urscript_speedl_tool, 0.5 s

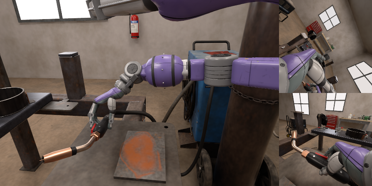R -137 322 486, -6 88 -48, -100 -9 -3, 36, tips 15 24 127, 23 83 128, 5 68 123, -14 66 120. L 15 -52 181, -22 -4 97, 97 -15 21, 96, tips 15 12 123, 21 -106 124, 4 -106 125, -13 -107 122. Camera 410, -1 39 92, 100 2 0

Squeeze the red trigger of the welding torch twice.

speedl(in_tool([0.000, 0.000, 0.000, 0.00, 0.00, 0.00]), a=5) # right
rq_move(206) # right
set_thumb([-0.003, 0.002, 0.000]) # right
set_index([0.000, -0.018, -0.004]) # right
set_middle([0.001, 0.001, 0.002]) # right
set_ring([-0.001, 0.002, 0.000]) # right
speedl(in_tool([0.000, 0.000, 0.000, 0.00, 0.00, 0.00]), a=5) # left
rq_move(0) # left
set_thumb([0.000, 0.000, 0.000]) # left
set_index([0.000, 0.000, 0.000]) # left
set_middle([0.000, 0.000, 0.000]) # left
set_ring([0.000, 0.000, 0.000]) # left
